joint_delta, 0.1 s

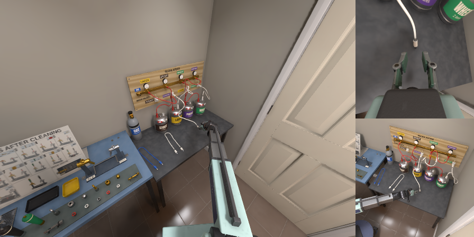R joints 12 81 112 112 26 -39 -67, 875 -114 96, 73 13 -68, 49 -79 37, 36. Torso joints 603. Head -4 38. Camera 41 165 865, 78 -5 -62, -6 -100 0

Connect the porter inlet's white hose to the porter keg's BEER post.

R496493507507500508501500 E499500
